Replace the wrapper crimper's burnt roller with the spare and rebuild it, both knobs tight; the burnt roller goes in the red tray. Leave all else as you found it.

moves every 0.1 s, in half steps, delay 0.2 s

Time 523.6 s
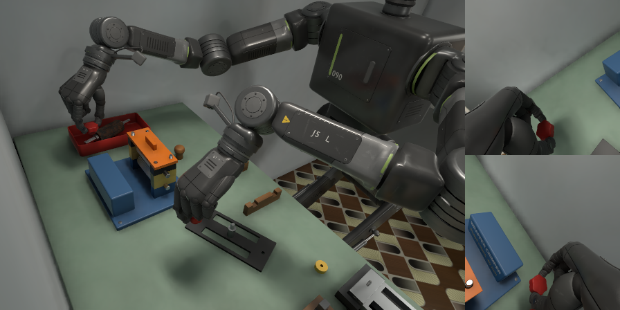C537 R427600406499600500460500408015t515525624i515565625m506545563r490542556l478541551e495571474 L495600348499600501574500567014t515474624i515434625m507456563r490459557l479459552e583552320

R541478503499460498500 L462478597e425490561
R540480502500460500500 L459484599e427494567
R540486502500462500500 L459492596e432498571
R540490502500462500500 L461498592e439500571
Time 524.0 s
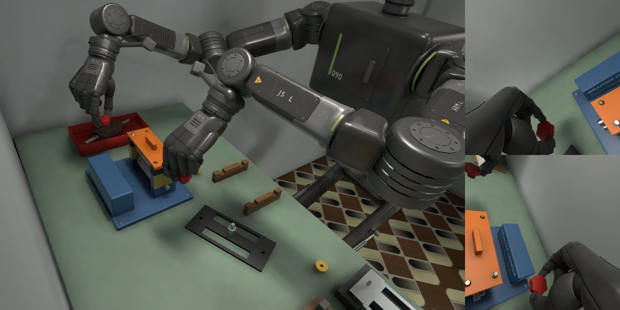C537 R435595407500600499487499401015t515525624i515565625m506545563r490542556l478541551e494569475 L487594367500600501573500568015t515474624i515434625m507455563r490458556l478459551e568549330

R542492500501462497500 L468502580
R542496500501462497500 L477504562
R540498499500462500500 L486502539
R539502500500464500500 L494500516
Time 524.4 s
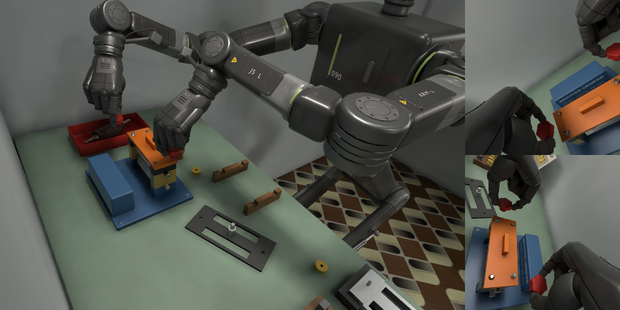C537 R443594407500600499514499401015t515525624i515565625m506545563r490542556l478541551e494569475 L479594385500600500573500568015t515474624i515434625m507455563r490458556l478459551e555548345

R534502501500468500500
R529502500502476499500
R519502499502484499500
hold
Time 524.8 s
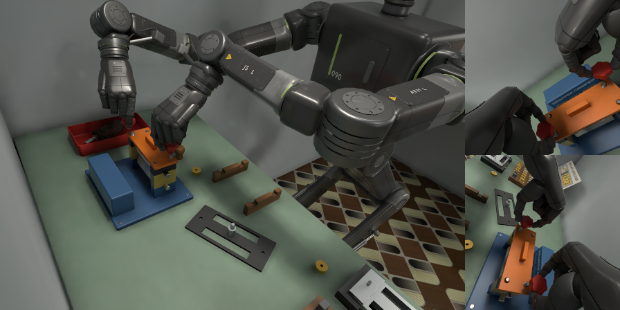C537 R450594407500600499537499407015t515525624i515565625m506545563r490542556l478541551e495569474 L477595388500600500573500568015t515474624i515434625m507455563r490458556l478459551e553549349

hold
hold
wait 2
R505496497 L505498497
Lt501483496r500499500
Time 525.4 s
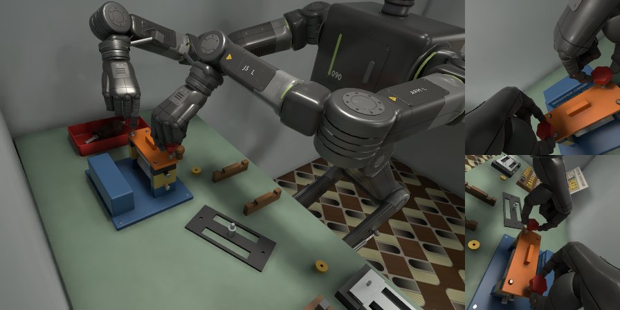C537 R451595407501600500542500409015t515525624i515565625m506545563r490542556l478542551e495569473 L477595388500600500574500568015t515474624i515434625m507455563r490458556l478459551e553549349

hold
hold
hold
R503504498 L502500503
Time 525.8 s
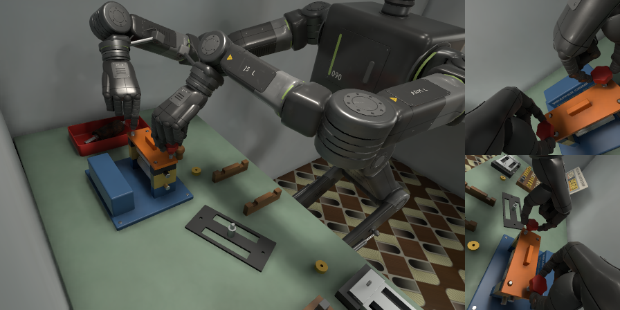C537 R451595407501600500542500409015t515525624i515565625m506545563r490542556l478542551e495569473 L478595388500600500574500568015t515474624i515434625m507455563r490457556l478459551e553549349

R503510498499502503500 L502504503497498499500
R503512498 L502506503
R503508501 L501506502
R503506501 L503506501
R504506499 L503508501
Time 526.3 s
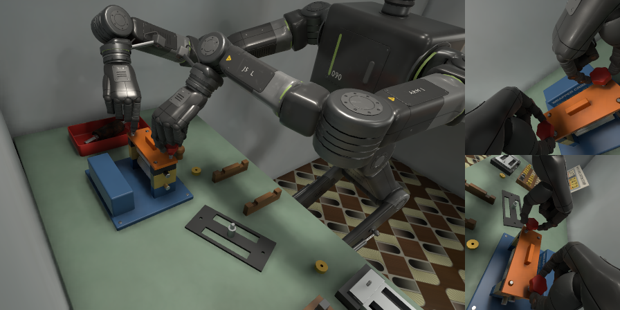C537 R451597407500600500541500409015t515525624i515565625m506545563r490542556l478541551e495571473 L478596389500600499573500568015t515474624i515434625m507455563r490457556l478459551e552550350

L503506501
L502504499
hold
hold
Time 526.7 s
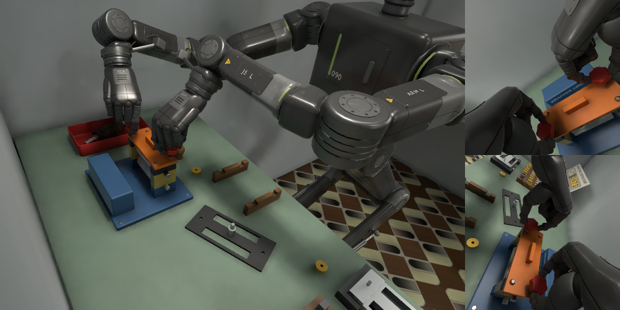C537 R451598407499600500541500409015t515525624i515565625m506545563r490542556l478541551e495571474 L477598389500600499573500568015t515474624i515434625m507455563r490457556l478459551e552551350

R502498499
hold
hold
R504498499500510500500t501520495i503479493r500501500 L504500499501512502500t501480494i503521493
R504498499500526500500t501521494 L504500499500528500500t502479494i504521493
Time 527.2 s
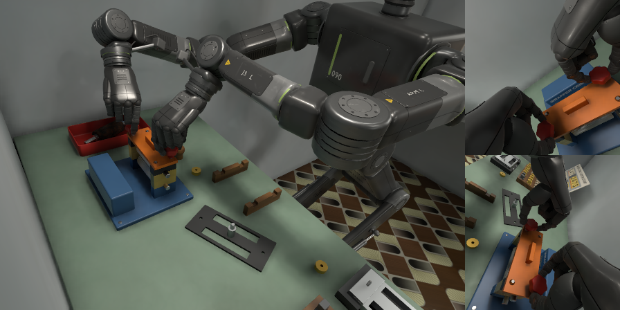C537 R451598407500600500541500409015t515525624i515565625m506545563r490542556l478542551e495571473 L477598389500600499573500568015t515474624i515434625m507455563r490457556l478459551e552551350

R502500499500560500500t502521494i504479493 L504500499502562499500e528498456
R500500500500592500500 L504500499502592499500t501479494
R500500500500610500500 L504500499500608500500e550498434
R502500499500608500500 L504500499500608500500i502522492
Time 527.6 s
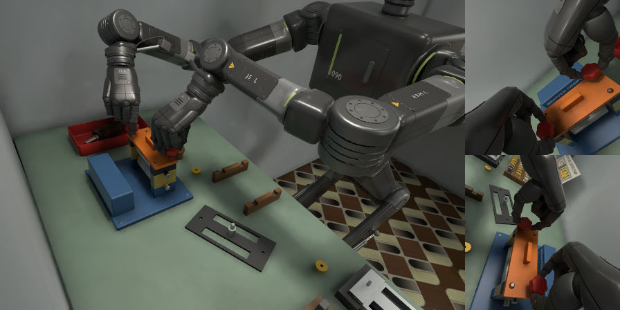C537 R451598406500600500522500402015t514525624i515565625m506545563r490543556l478542551e497576477 L477598389500600499586500552014t515474624i516434625m507455563r490457556l478459551e555551345

R502500499500600500500 L504500499500602500500e531490464
R500498500500592500500 L504500499503592501500
R500498500500588500500t506521494 L505500497503586501500
R503500501500584500500 L505500497502584499500
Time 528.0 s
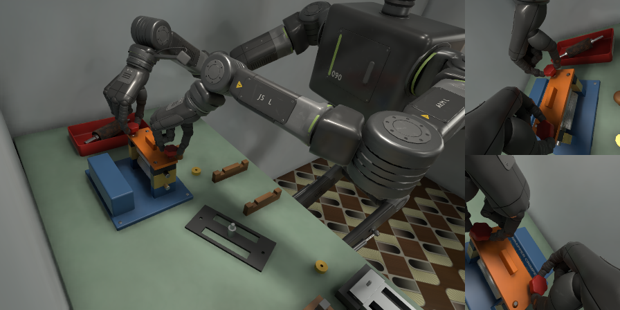C537 R451598407500600500451500413015t513525624i517565625m506545563r490543556l478542551e502586484 L478598389501600499598499480014t515474624i515434625m507455563r490457556l478459551e563550335

R503498501500584500500 L503500498500584500500
R502496499501566502500 L503496498500566500500
R503494498501536502500 L503494498501534502500
R503492498 L503492498500510500500
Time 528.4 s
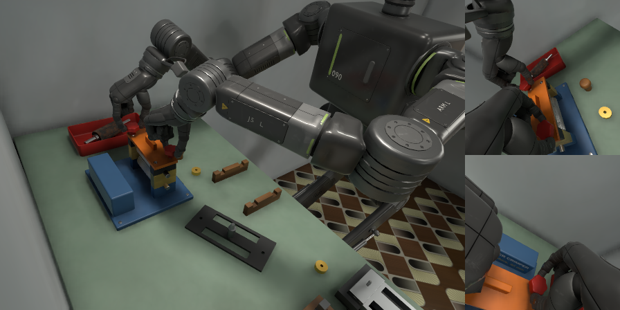C537 R451598407500600499410500457015t514525624i517565625m506545563r490543556l478542551e505589478 L478598389500600499570499428014t515474624i515434625m507455563r490457556l478459551e563552336

hold
hold
R504496499500490500500t504517496i501484495 L502496496500492500500t501484496i503517495
R507498500500478500500t501506499i500495499 L499498496500478500500t500495499i501506499
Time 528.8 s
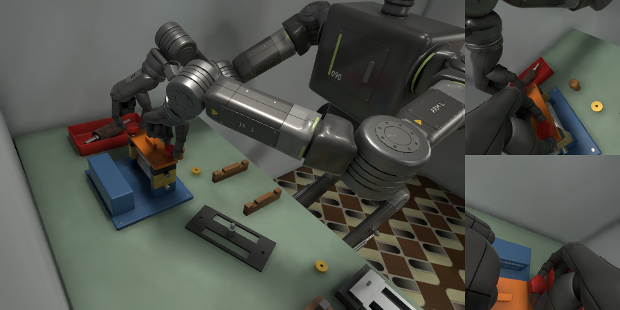C537 R451598407500600499404500471015t514525624i517565625m506545563r490543556l478542551e505589475 L478598389500600499558500419014t515474624i515434625m507455563r490457556l478459551e561553338

R506498501500454500500t500499500i501500500 L501498494500452500500t500501500i500499500e514482481
R504498499502430499500t499498500i501500500 L502498496500428500500t500501500
R504500499502416499500t499497500i501500500 L502500496500416500500t500502500i500499500e513484484
R503500501500414500500t499497500i500500499 L501500497500412500500t500503500i500499500
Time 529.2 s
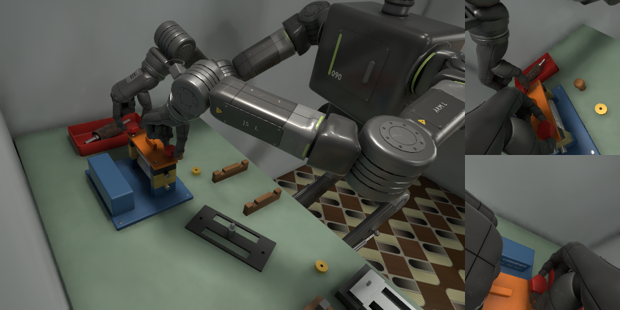C537 R451598407500600499410499456016t515525624i516567626m506545563r490543556l478542551e505590478 L478598389500600500570500429016t516475625i515433626m507455563r490457556l478459551e563552336

R501498502498414501500t500495500i500505499m500499502r500499501l500499501 L502498499498412501500t500505500i500496500m500500502r500501501l500501501
R501498502498408501500t500498500i499505499m500499505r500499504l501498503 L501496502499408503500t500503500i500496499m500501506r500502504l501502503
R501498502500398500500t501499500m500500506l501498505 L502496503499400503500m500500506r500501503l501502505
R501498502500390500500m500500506r500499507 L502498503500390500500i500499500m500500506r500501507e452496557
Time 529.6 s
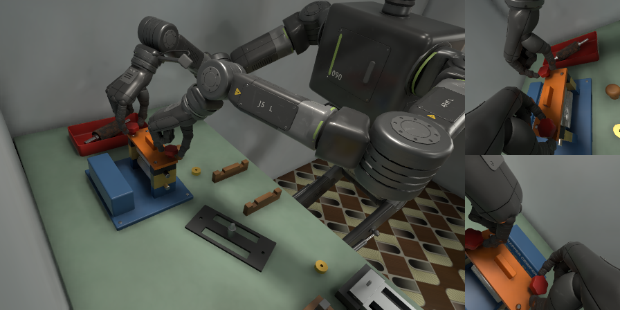C537 R451598407500600500451500413021t514521624i516569625m506545563r490542556l478541551e502586484 L478598388501600499598499481021t516478624i515429626m507455563r490457556l478459551e564549334

R501498502500386500500m500500506 L501498502500384500500m500500505r500501505
R503496501499396498500m500499505r500499505l500500502 L501498502498394501500m500501504r500501505l500500502
R502496499500418500500r500500502 L504498502497418499500m500501503
R503496498500434500500r500500502l500500502 L506498501499434498500r500500502l500500502e469500560
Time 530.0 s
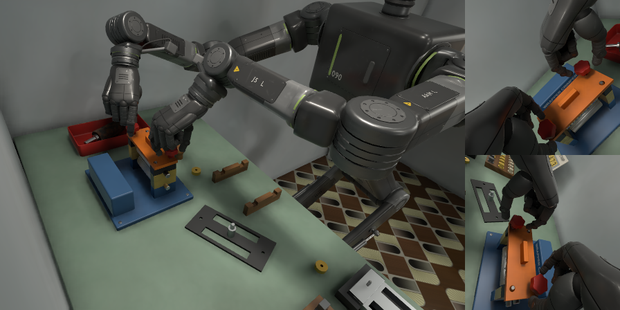C537 R451598407500600500524500403024t515520624i515573625m506544571r490541563l479539556e496575478 L478598388500600500584500553023t515480624i515426625m507456571r490459563l479461556e555548345

R504498499501440502500m500500501 L506498501500442500500
R504496502499454503500l500500502 L504498499500454500500l500500502e479490544
hold
R503498501500494500500 L502496499
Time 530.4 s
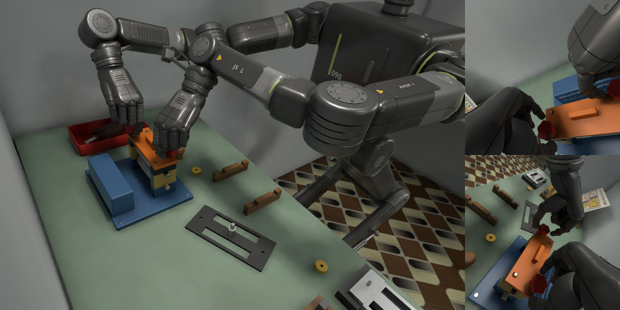C537 R451598407500600500569500427023t515520624i515573625m506543574r490540566l478539558e494559464 L478598388499600500547501588023t516480624i515427626m507457574r490460566l479461558e549549357

L503498501500500500500
R504496499 L503496501
hold
L503498501
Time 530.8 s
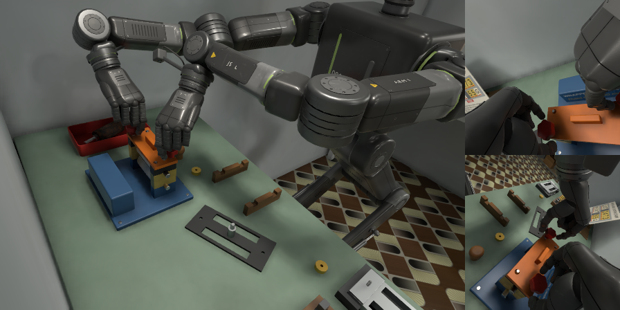C537 R451598407500600499576499435023t515520624i515573625m506544574r490540566l478539559e494554460 L478598388500600500538500593023t516480624i515427626m507457574r490460566l478461559e547548360

R506498501
hold
hold
hold
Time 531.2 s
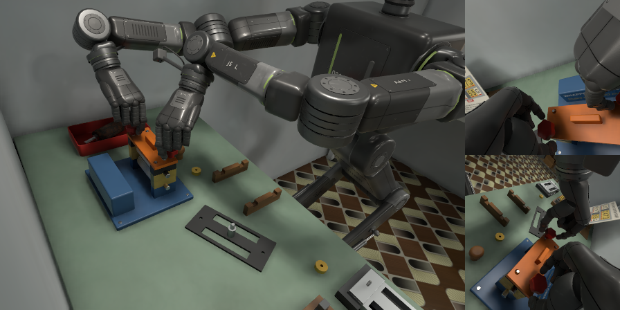C537 R451598407500600499576500435023t515520624i515573625m506544574r490540566l478539559e494554460 L478598388500600500537500593023t516480624i515427626m507457574r490460566l478461559e547548360

R506496501500512500500t500505500i500496500 L502498499500510500500t499494500i500506500
R506498501500526500500t500511500i500490500 L502498499500526500500t499489500i500512500
R504498502500550500500t500511500i500489500 L503496498500550500500t500488500i501513500
R503498501500570500500i500489500 L503496498500570500500t500499499i500503499
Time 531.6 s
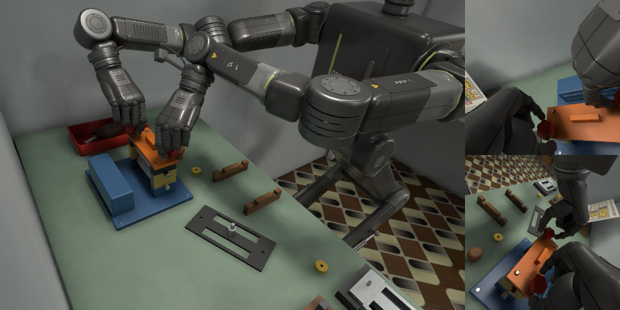C537 R451598407500600500572500431020t515522624i515572625m506544574r490540566l478539559e494556462 L478598388500600500542500591019t515477625i515429626m507457574r490460566l478461559e548548359

R503498501500586500500t501505498i500495498r500500499 L503498498500586500500t501492497i502509497m500500499r500500498l501500499e539492430
R503500501500600500500t502513496i502487496m500500497r500500497l501500498 L503500498502600499500t500483495i503516494m500500497r500500497l501500497
R503500501500610500500t503521493i503480493 L503498501502610499500t500478493i503520493
R503498501500614500500i503480493m500500497r500500497l501501497 L503498501500614500500m500500497r500500497l501500497e551498436
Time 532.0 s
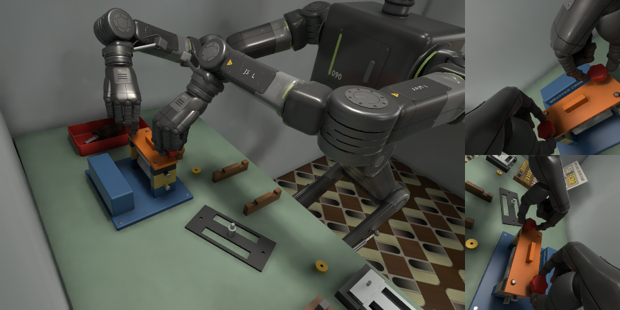C537 R451598407500600500529500404015t514526625i515568626m507544574r490540566l478539559e495571475 L478598388500600499581500558015t516475624i515433626m507457573r490460565l479461559e553547348

R503498501497610499500t503521494i503478493m500500497r500500497 L504498499501610502500t500478493i503521493m500500497r500500497l501500498e541488450
R502498499497598499500m500500497r500500497l501500498 L503496498503598501500t500479494m500500497l500500498
R502496499500588500500m500500497r500500497l500500498 L502496499503588501500m500500497r500500497l500500498
R503496501502584499500m500500497r500500497l500500498 L502496499503584501500
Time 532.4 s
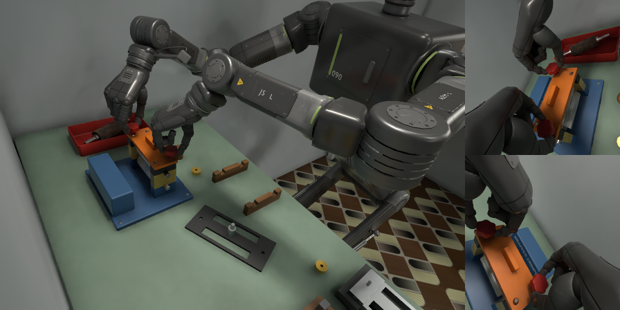C537 R451598407500600499455499411013t515528624i515568625m507544570r490540562l479540556e500584486 L478598388500600499599499486013t516473624i515433625m507457569r491460561l479461555e562546336

R503498501500582500500 L502496499501582502500i504522493m500500497r500500497l500499498
R503498501500582500500m500500497r500501497l500501498 L502496499500582500500
R503496501500560500500 L502496499500560500500t499480494m500500497r499499498l500499498
Rm500500497l500501498 L503496501503530501500
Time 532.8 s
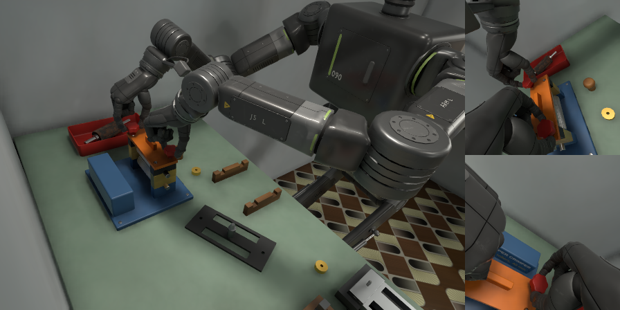C537 R451598407500600499413500451013t515528624i515568625m507544567r490540559l479540554e503588482 L478598388500600499574500433013t516473624i515433625m507457566r491460558l479460553e564549334

R503496501501506502500
Rm500501498r500501499l500501498 Lm500499499r500499499l500499499
hold
R503498501500496500500t501514496i503485496l500500499 L503496501499496498500t500487497i502515496
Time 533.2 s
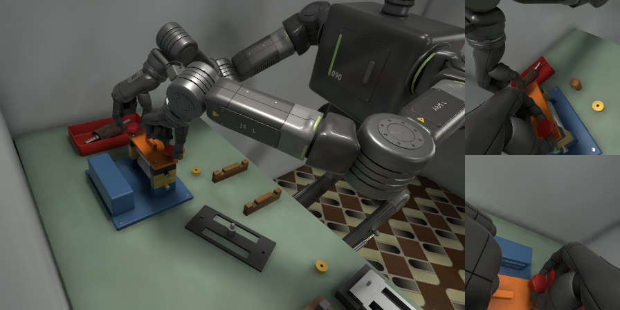C537 R452598407500600499405499470013t515528624i515568625m507544563r490541557l478541552e504588478 L478598388499600500559501419013t516473624i516433626m507457564r490459557l479460551e562552337

R503498501500490500500t500503499i500496499m500499501r500499500l500499501 L502496499499488498500t500497499i500504499m500501500l500501500
R503498501500476500500t500499500i500501500r500499501 L502496499500476500500t500501500i500499500m500501501r500501501l500501501e508486490
R503498501500450500500t500499500i500501500 L502498499498450501500t500501500i500498500
R503498501500428500500t499498500i500502500 L502498499498430501500t500501500i500498500
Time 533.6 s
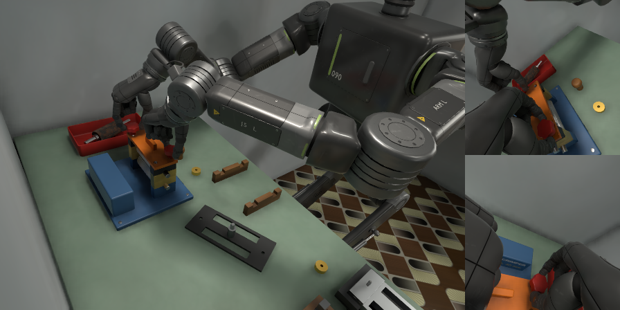C537 R452598407500600499406499465015t516527624i514569625m507544563r490541557l478541551e504588478 L478598388500600500564500423015t515474624i516432626m507456563r490459556l478459551e562552337

R501498502500420500500t499497500i500502500 L504498502500420500500t500502500i500498500e509480489
R500496500500416500500t499494500i500504500m500500503r500500502l501500501 L503498501501416502500t500504500i500496500m500500502r500500502l501500502
R500496500500414500500t500496500m500500506r500499504l500500503 L501498502501414502500t500504500m500500506r500500504l501500503
R500496500500406500500t500497500i500501500m500500506l500499503 L501498502500406500500i499498500r500501504l500501503
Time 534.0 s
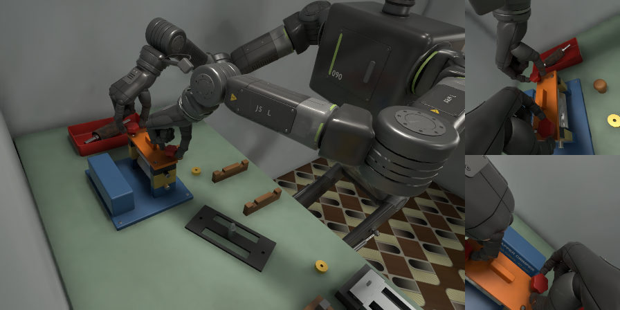C537 R452598407500600500434500425018t515524624i514572625m507544564r490541557l478541552e502587485 L478598388500600499592499461018t515476624i516429626m507457564r490460557l478460552e564547334

R501496502497396499500m499500506l501497504 L501498502500396500500i499500500m499500506r500500505l500501505
R503496501497388499500m499500505r500500502l501498503 L501498502500388500500m499500505r500500504e450494561
R502496499498386501500m500500502r500500502l501499503 L503498501500384500500r500499503l501500504
R502496499498400501500m500500502r500500502 L502496499498398501500r500500502
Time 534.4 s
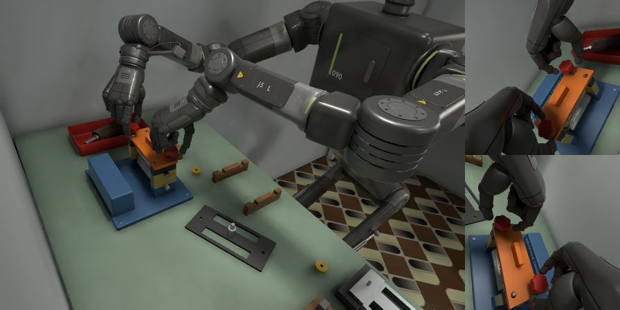C537 R451598407500600500497500400023t515521624i514574626m506543571r491540561l479539556e498580485 L478598388500600500596500528022t515479624i515426626m506457571r490460563l478461557e560545338

R503496498500416500500r500500502 L504496502498416501500m500499501
R504498499500430500500r500500502l500500501 L506498501499430498500r500500501e467502564
R504496499501444502500 L506500501499442498500
R503496501501466502500r499500502l500500501 L504498499499464498500
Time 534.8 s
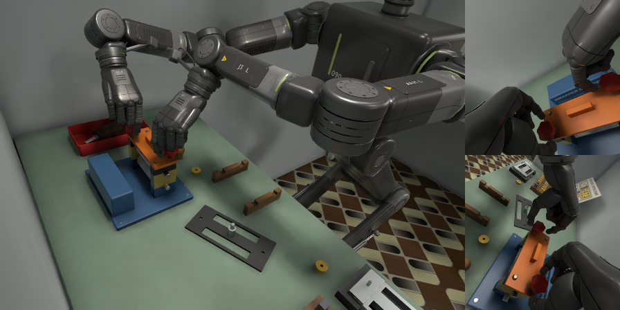C537 R451598407500600500560499420023t515520624i515574626m506543573r491540564l479538558e494566472 L478598388499600500558501582023t515479624i515426626m506457574r490460566l479461559e551546352

Rl500501501
hold
hold
R506498501500512500500t500504500i500495500 L503498501500512500500t500496500i500506500
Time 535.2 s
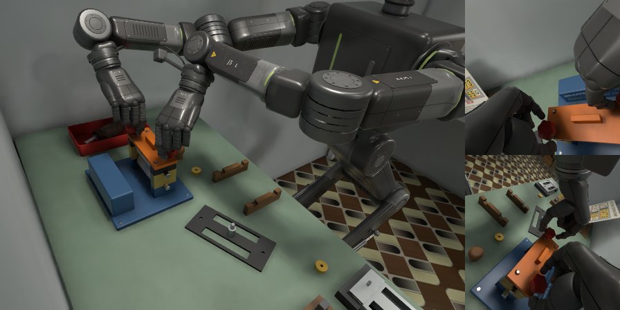C537 R451598407500600500575500434023t515520624i515574626m506543574r490540566l479539559e494555462 L478598388500600499539501592023t515479624i515426626m506457574r490460566l479461560e547546359

R506498501500526500500t500509500i501490500 L503498501500526500500t500491500i500511500
R503498501500552500500t500512500i501487500 L502498499500552500500t500488500i501514500
R503498501500574500500t500511500 L502498499500574500500t500492500i500505499
R503498501500590500500t501505499i501493498r500500499 L503498498502590499500t500494498i501510497m500500499r500500499l500500499e541490426
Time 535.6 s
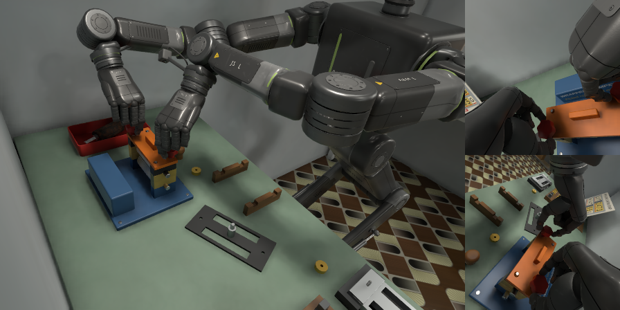C537 R451598407500600500566500425015t515525624i515568626m506543574r490540566l479539560e494559466 L478598389500600499550500587016t515475625i515432626m506456574r490460566l479461560e548546357

R503500501500602500500t502513496i502484495m500500498r500500497l500500497 L503500498502602499500t501486495i503517494m500500497r500500497l500500497
R502500499498610501500t504520493i504477491m500500497l501500497 L503500498502610499500t501480493i504524492
R503498501498612501500t504520493i503478492m500500497r500500497 L504498499501610502500i504522492m500500497r500500497e550502439
R503498501498606501500t504523493i503476492m500500497r500500497l501501498 L504498499501606502500t500478493i504523492m500500497r500500497l501499498e540490453
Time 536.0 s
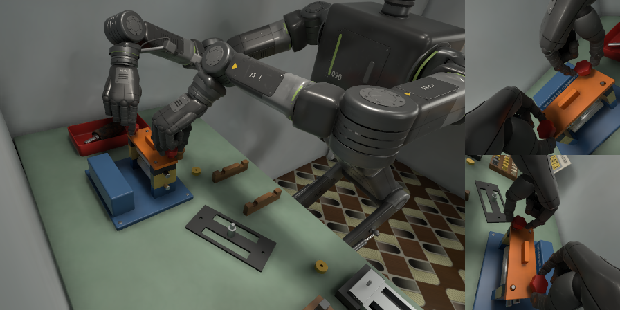C537 R451598407500600501507501400014t514527625i515567626m506543573r490540564l478539558e496575481 L478598388501600499593499538014t517474624i515434626m506456572r490460564l479461558e556544344

R503498501499596498500m500500497l501500498 L504496499503596501500m500500497l501499498
R503498501500588500500m500500497r500500497l500500498 L502496499503586501500t499479494m500500497r500500497l501499498
R503498501500582500500m500500497r500501497l500500498 L502498499502582499500i503524492m500500497r500500497l500500498
R503498501500582500500 L503498498502582499500
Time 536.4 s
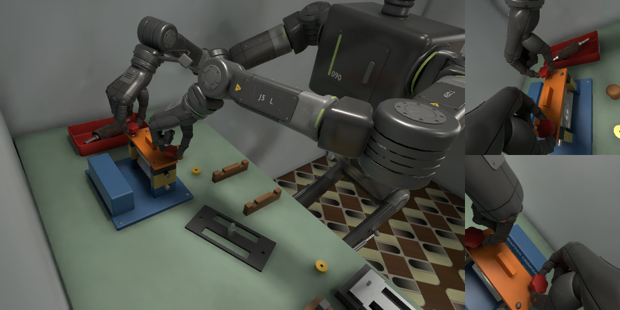C537 R451598407500600500439500420013t515527624i515567626m506543569r490540561l479540555e500584488 L478598388500600499595499468014t516473624i516433626m506456569r490460561l479460555e564544334

R503498501500580500500t503522493m500500497r500501497l500501498 L503498498502580499500m500500497r500499497l500500498
R503496501500558500500 L502496499503558501500
R503496501500528500500 L502498499503530501500m500500497l500499498
Rm500501498r500501499l500501498 L503498501500508500500
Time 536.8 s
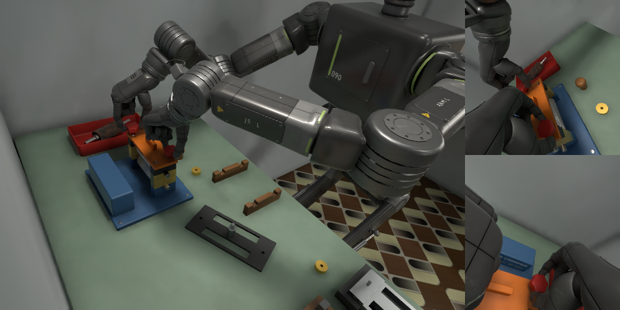C537 R451598407500600499406499465013t515528624i515567626m506543566r490541558l478540553e502587481 L478598388500600499564500423014t516473624i515433626m506456565r491459558l479460553e562549336

Lm500499498r499499499
hold
R503498501503498501500t502514496i502483495 L502496499500498500500t500486496i503516495r500499500
R503498501502490499500t500503499i500496499l500500501 L502496499500490500500t500497499i501504499m500501501r501500500
